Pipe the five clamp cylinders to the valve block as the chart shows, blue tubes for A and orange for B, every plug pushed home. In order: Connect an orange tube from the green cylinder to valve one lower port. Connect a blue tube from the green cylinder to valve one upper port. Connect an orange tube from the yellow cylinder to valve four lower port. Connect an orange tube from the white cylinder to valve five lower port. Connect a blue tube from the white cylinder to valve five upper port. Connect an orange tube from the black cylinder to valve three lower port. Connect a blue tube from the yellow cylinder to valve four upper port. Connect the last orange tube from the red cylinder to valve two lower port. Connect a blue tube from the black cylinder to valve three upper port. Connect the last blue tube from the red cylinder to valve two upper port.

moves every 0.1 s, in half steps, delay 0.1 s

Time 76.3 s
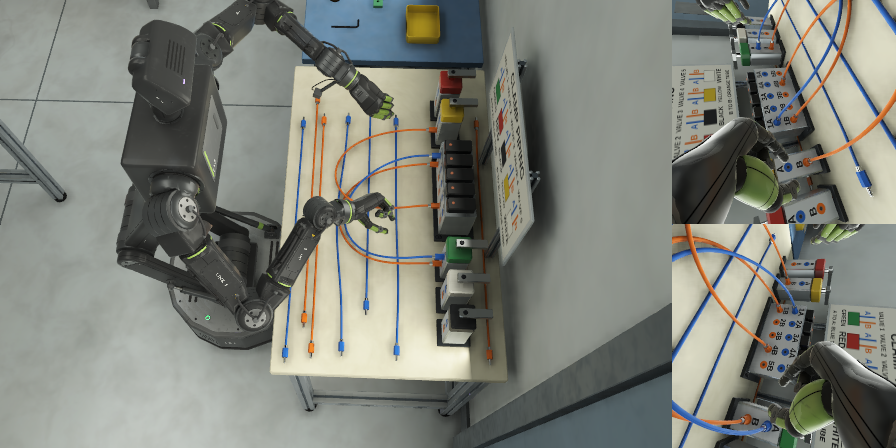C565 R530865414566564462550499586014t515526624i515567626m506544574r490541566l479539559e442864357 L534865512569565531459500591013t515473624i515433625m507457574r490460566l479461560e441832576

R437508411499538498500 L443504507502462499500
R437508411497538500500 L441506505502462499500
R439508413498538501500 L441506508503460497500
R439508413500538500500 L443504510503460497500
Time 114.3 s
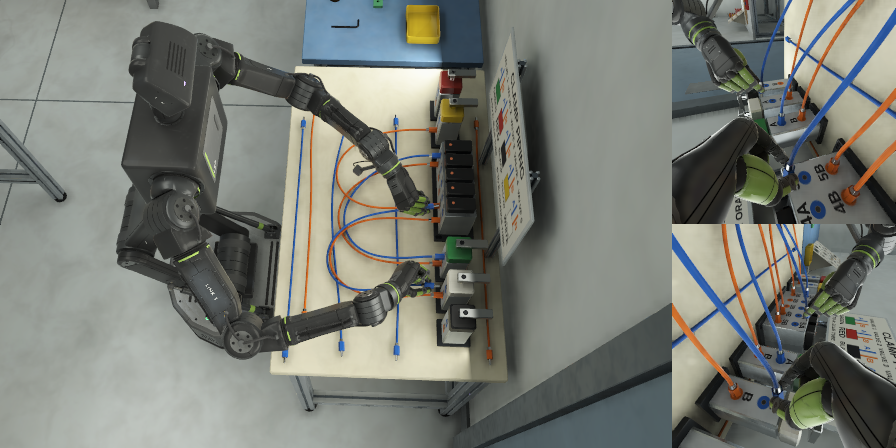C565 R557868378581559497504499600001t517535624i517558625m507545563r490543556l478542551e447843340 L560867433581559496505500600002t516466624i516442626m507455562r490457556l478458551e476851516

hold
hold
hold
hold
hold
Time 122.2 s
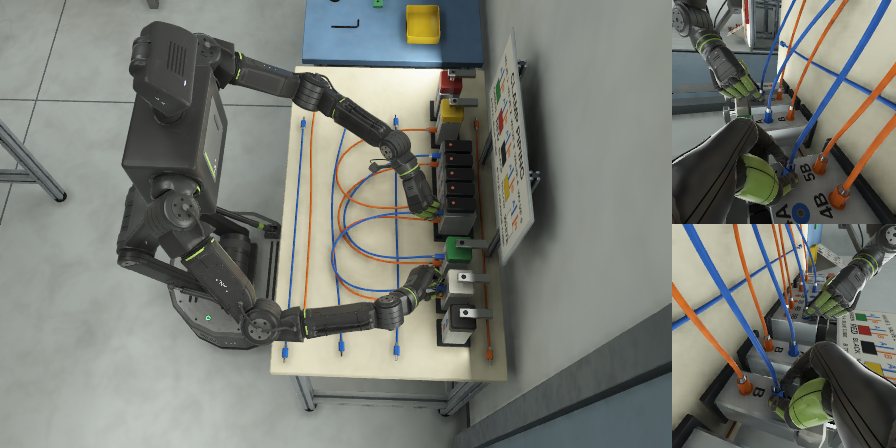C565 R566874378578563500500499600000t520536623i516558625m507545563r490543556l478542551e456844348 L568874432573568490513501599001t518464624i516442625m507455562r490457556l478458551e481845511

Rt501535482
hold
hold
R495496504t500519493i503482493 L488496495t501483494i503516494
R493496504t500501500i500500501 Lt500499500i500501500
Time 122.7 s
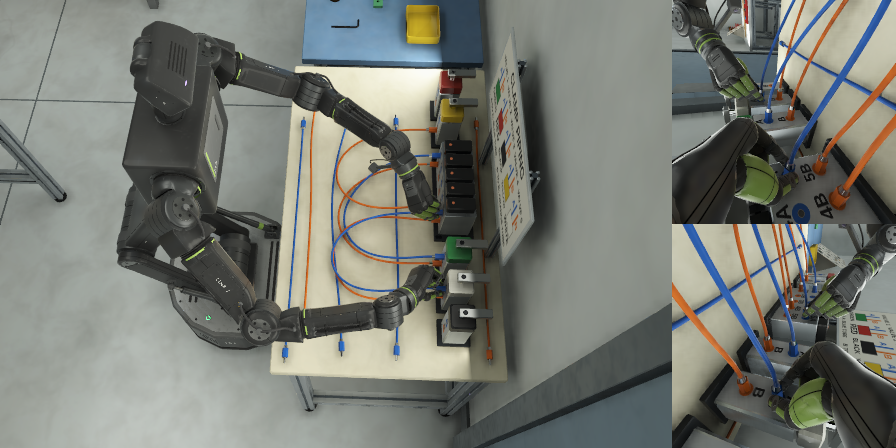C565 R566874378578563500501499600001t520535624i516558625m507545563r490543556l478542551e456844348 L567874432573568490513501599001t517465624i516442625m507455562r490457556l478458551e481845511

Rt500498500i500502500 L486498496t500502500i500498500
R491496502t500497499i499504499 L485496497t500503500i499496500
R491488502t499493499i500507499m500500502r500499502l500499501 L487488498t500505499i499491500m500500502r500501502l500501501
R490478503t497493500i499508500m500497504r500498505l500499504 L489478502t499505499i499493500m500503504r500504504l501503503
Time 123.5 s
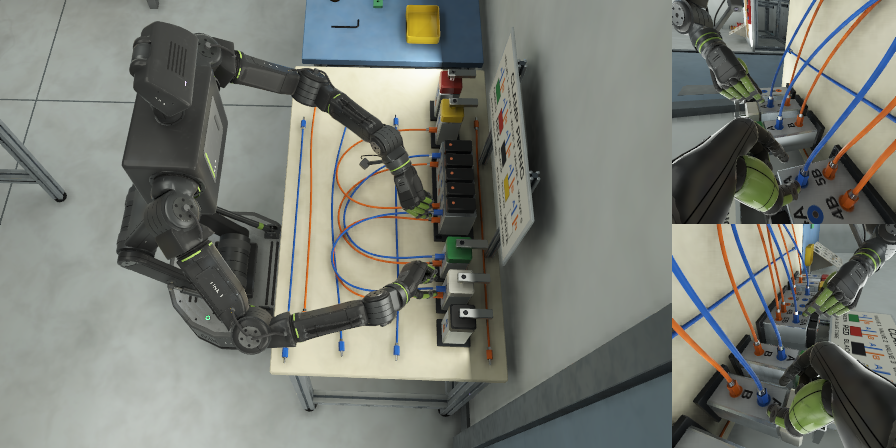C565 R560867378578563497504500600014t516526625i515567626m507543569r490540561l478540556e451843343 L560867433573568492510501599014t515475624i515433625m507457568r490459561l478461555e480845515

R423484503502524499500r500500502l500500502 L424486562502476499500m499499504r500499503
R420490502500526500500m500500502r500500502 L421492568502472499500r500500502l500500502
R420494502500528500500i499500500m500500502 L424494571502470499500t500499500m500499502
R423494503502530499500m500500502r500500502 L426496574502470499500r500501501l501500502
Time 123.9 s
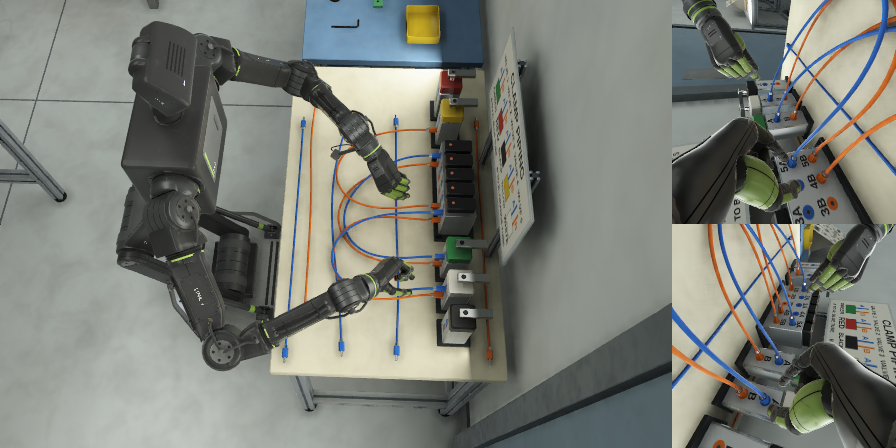C565 R543864377576562482523500597013t516527625i516566626m506543571r490540565l478540559e437839332 L544864447574567506492501600014t515474625i515433625m506457573r490459564l478461558e472852528

R429498500502532499500m500500502l501499501 L433500578502470499500m500500501r500501501
R436500499500534500500r500501501 L438504585502468499500r500501501
R441502498500534500500m500501502 L441506588502466499500
R442504497502534499500 L444506588502466499500
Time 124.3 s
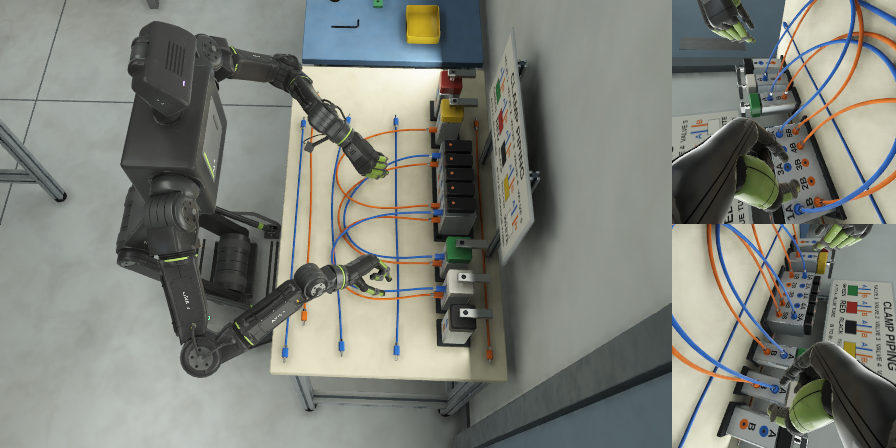C565 R527865376569562462548499587013t516527625i515567626m506543573r490540566l479539560e423842329 L529864468571566525466501594013t515473625i515433625m506457574r490460566l479461559e458860542

R442506497500534500500 L444506588502466499500
R441504495500536500500e475532516 L445506589502466499500
R442504494500536500500 L445508589502466499500
R442504494500536500500 L445508589503466500500
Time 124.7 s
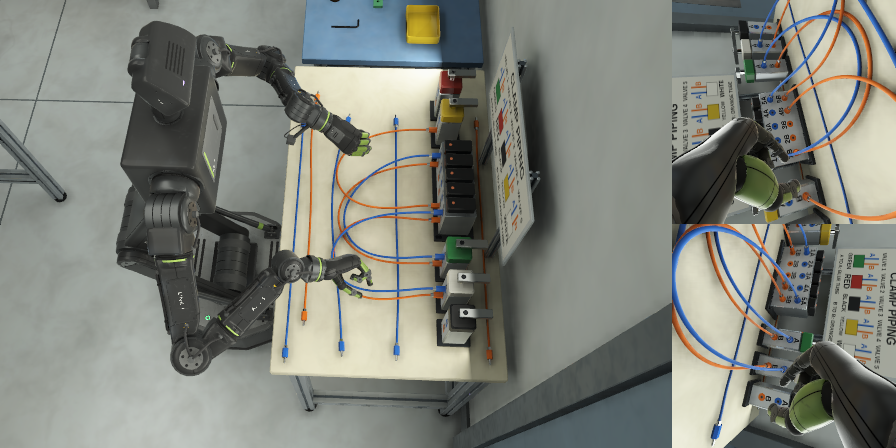C565 R515866375560562448567498574013t516527625i515567626m506543574r490540566l479539560e417847331 L518866485565565539447502585013t515473625i515433625m506457574r490460566l479461559e449862549

R442506494500536500500 L445512589504466499500
R445508494500534500500 L448518587503466497500
R455514496498528501500 L456526572502472499500
R466522497498522501500 L465532554503480500500
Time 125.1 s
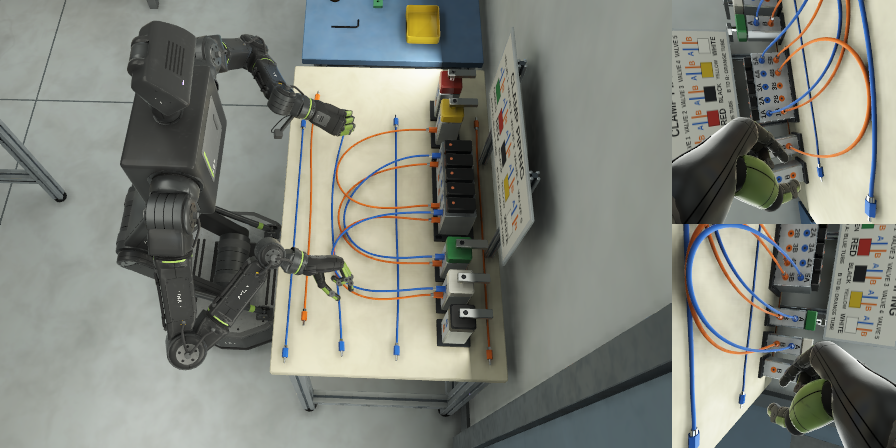C565 R502868373544562435584497554013t516527625i515567626m506543574r490540566l479539560e411856337 L505870505553564556427502568013t515473625i515433625m506457574r490460566l479461559e432860560

R472526498498518501500 L472534545503482500500
R472526498498518501500 L474534543502482499500
R472524498498518501500 L474530543500482500500
R472522498500518500500 L472524545500484500500
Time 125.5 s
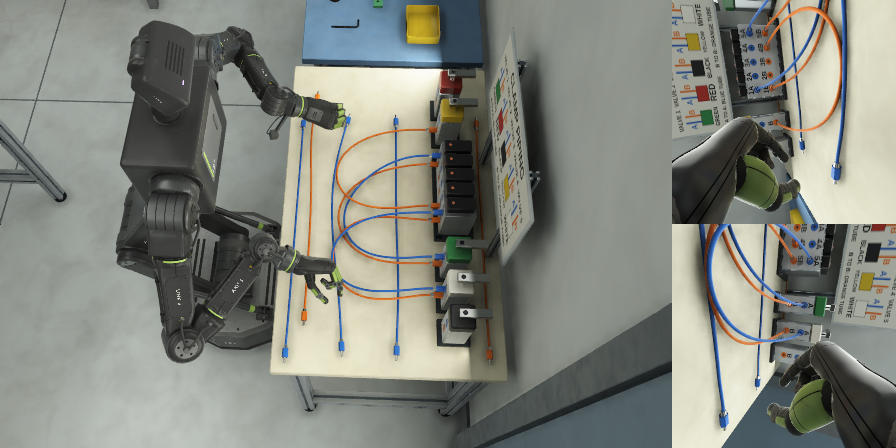C565 R495873372534561429591498542013t516527625i515567626m506543574r490540566l479539560e407862343 L499877515546564562418502558013t515473625i515433625m506457574r490460566l479461559e422858565

R472520495500518500500 L472520545502484499500
R469518495500518500500 L469520547502482499500
R461520494500524500500 L462522564502476499500
R451522495500530500500 L454522579502470499500
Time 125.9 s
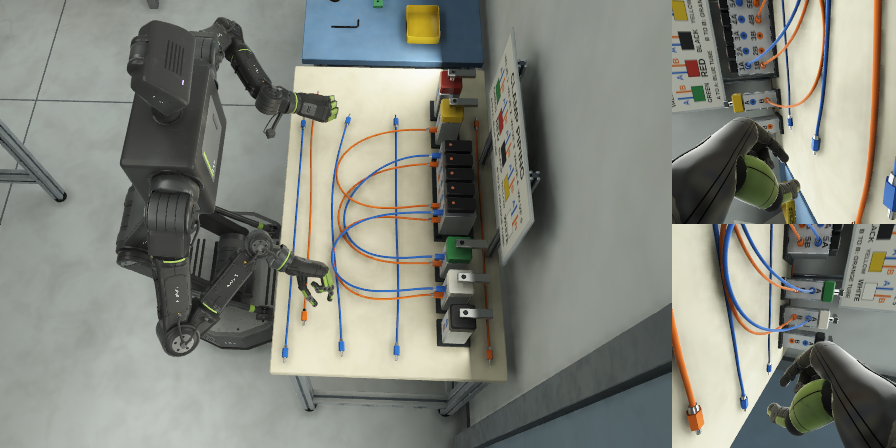C565 R488878371524562425596497528013t516527625i515567626m506543574r490540566l479539560e402866348 L492882527537563569411503545013t515473625i515433625m506457574r490460566l479461559e414852570

R451516495500534500500 L454516579502468499500
R458508494500532500500 L459508569502468499500
R474504494500530500500 L474498546502470499500
R488506495498526501500 L488492523502474499500
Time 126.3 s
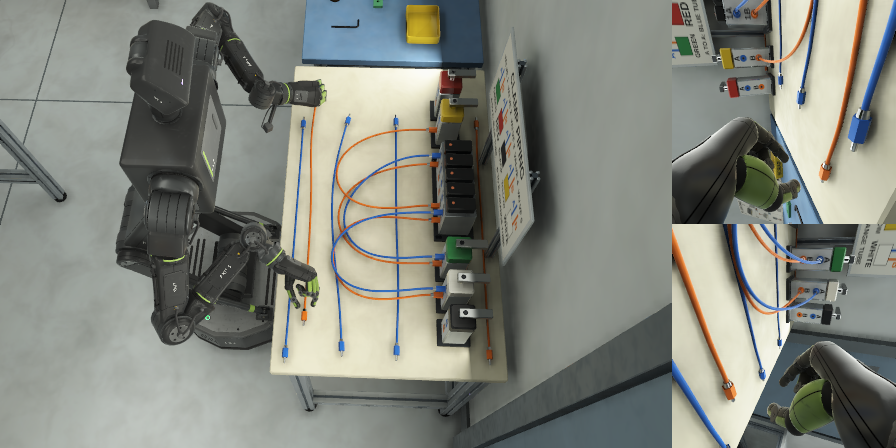C565 R478880369506562422600496504013t516527625i515567626m506543574r490540566l479539560e398872356 L483884542521562575403504524013t515473625i515433625m506457574r490460566l479461559e407846574

R497518497498520501500 L498500507501482502500
R502528499500512500500e502506514 L501508502501488502500
R502520499 L500508497
R500506500
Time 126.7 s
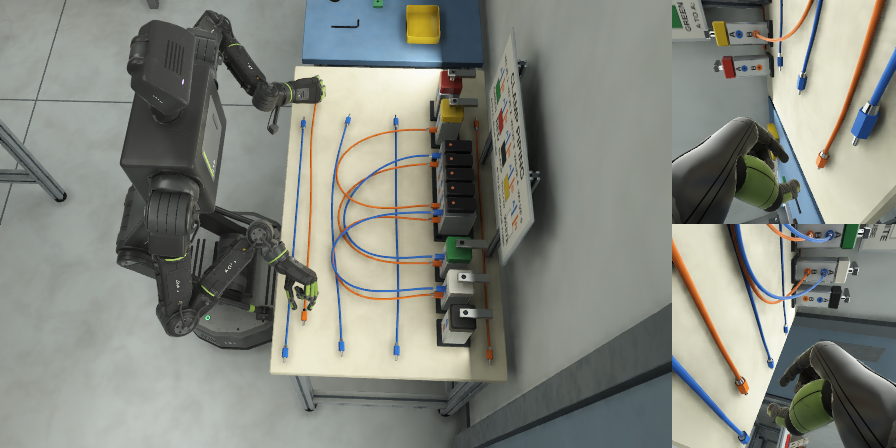C565 R477885369497561421600497494013t516527625i515567626m506543574r490540566l479539560e399874360 L482885543513562577401503514013t515473625i515433625m506457574r490460566l479461559e407851571

R500500500500500500500
hold
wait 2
R500500497 L503498497
R502502496
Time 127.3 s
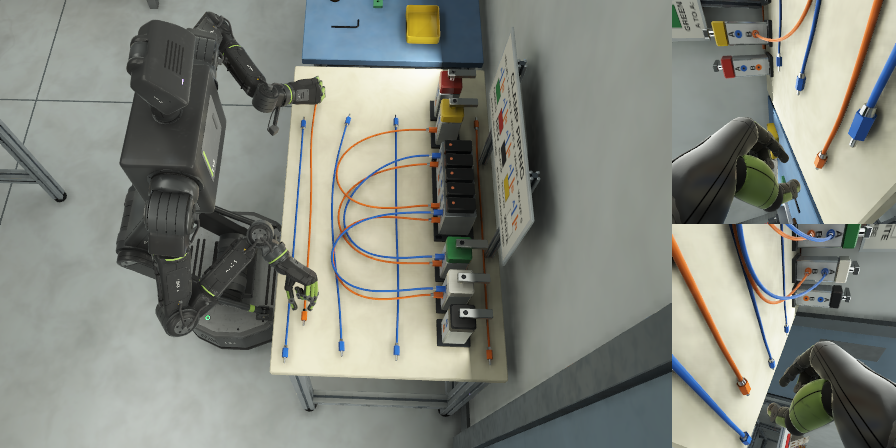C565 R477885369497561421600497494013t516527625i515567626m506543574r490540566l479539560e399874360 L482885543513562577401503514013t515473625i515433625m506457574r490460566l479461559e407851571

hold
L500498497
hold
hold
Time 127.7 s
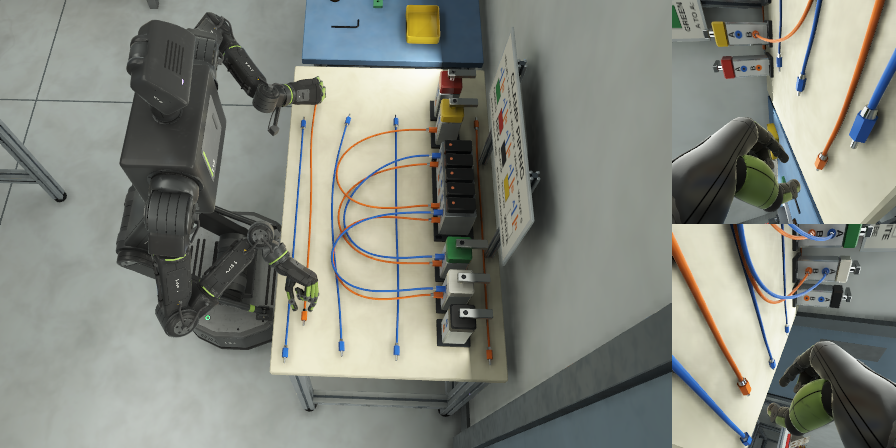C565 R478885369497561421600497494013t516527625i515567626m506543574r490540566l479539560e399874360 L483885542513562577401503514013t515473625i515433625m506457574r490460566l479461559e408852570

R501510507t500504499i501495499 L504510502502500499500
R502524514500498500500t501516496i503484496m500500498r500500498l500500498 L505524503
R501540520500496500500t500507498i501493498m500500499r500500499l500500499 L507540505
R500546518500496500500t501517495i502485495m500500498r500500498l500501498 L504546505
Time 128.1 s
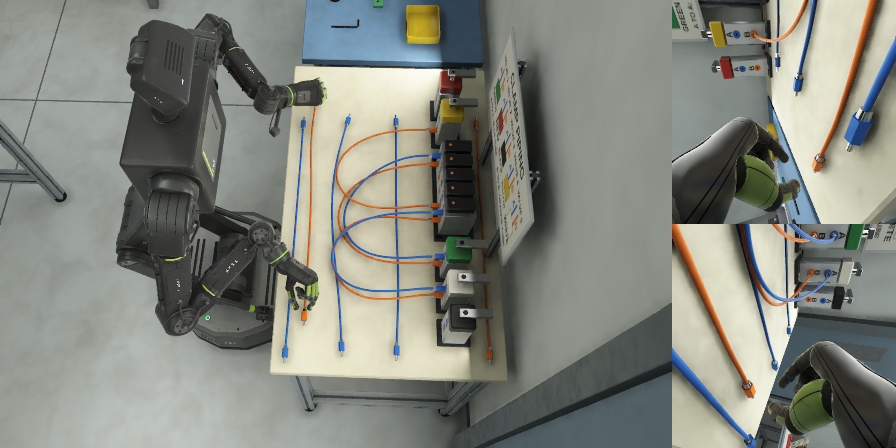C565 R478889371498561421600496495000t516536623i517557623m506544573r490540565l479539559e398874362 L484888543513561578401504514013t515473625i515433625m506457574r490460566l479461559e407853569

R501542510t499493502i498508502m500500501r500500501l500500501 L503542503
R500534503 L502534499
R500524500 L500522497
R500514497 L499512498
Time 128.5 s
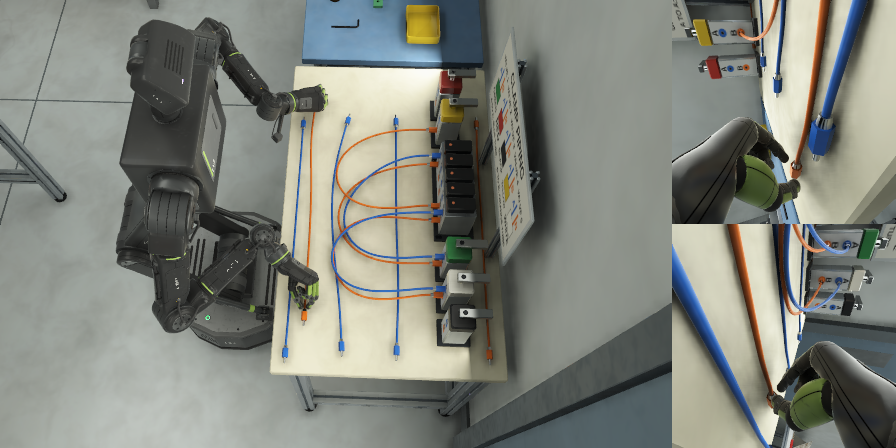C565 R478897373499561421600497496002t515534623i516560624m506544574r490540566l479539559e397875363 L484896544513561578401504514013t515473625i515433625m506457574r490460566l479461559e406855568

L500504500
hold
R500500500
hold
Rt501504501i500497501
L503498500t502501500
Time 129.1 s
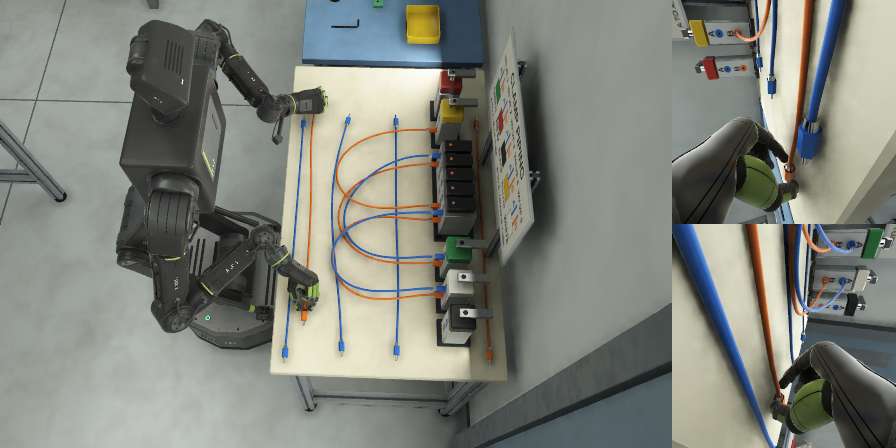C565 R478898373499561421600496496008t514531624i515563625m506544574r490540566l479539559e396875363 L484898544513561578401504514013t514473624i515433625m506457574r490460566l479461559e405855567

R500500497t501505500i501495500 L504498499
Rt501507500i501493500
Ri501494500
Rt501506500i501494500 Lt502499500
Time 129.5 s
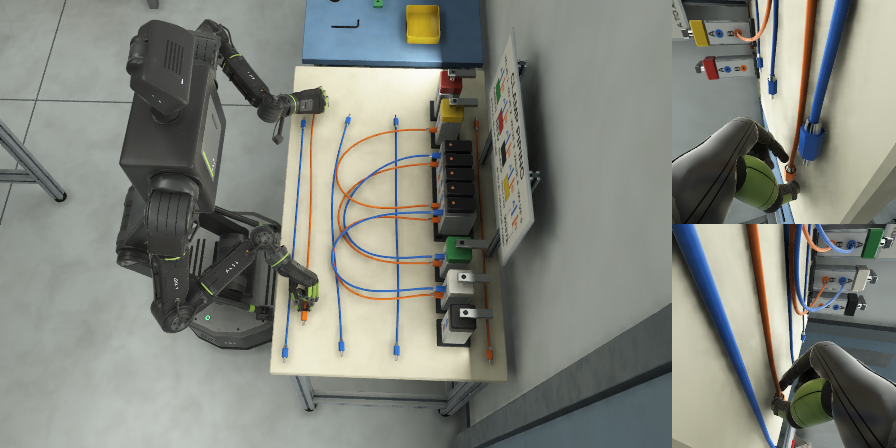C565 R478898373499561421600496496000t514536625i516558626m506544574r490540566l479539559e396874363 L485898544513561578401504514014t515474624i515433625m506457574r490460566l479461559e406855567

R502500499500500503500t501505498i501495498
R503496500500500516500t502513496i502487496m500500498r500500498l500500498
R504494499501500528500t502515495i503484495m500500497r500500497l501500497e535508507
R507492499500500534500t501511497i501488497m500500497 Lt502499500
